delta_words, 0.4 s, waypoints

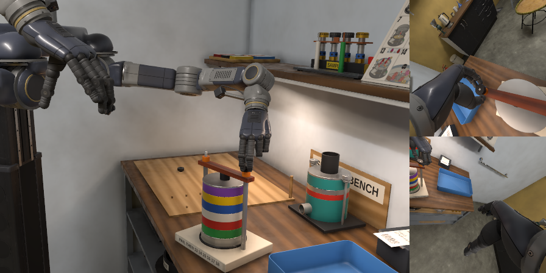R -215 115 693, 0 100 0, 98 0 -19, 96, tips 15 -12 123, 21 106 124, 4 106 125, -13 107 122, -28 104 102. L 114 317 1016, 1 100 1, 17 -1 99, 26, tips 15 -26 125, 25 -67 125, 6 -67 126, -10 -43 56, -22 -42 51. Base. Camera 589, 0 24 97, 100 -2 0

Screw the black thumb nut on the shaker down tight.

R away 1 tipaway 0t500500500 L left 1 ccw 37 open 7t501504500i499497500m500496500r500501505l501503506
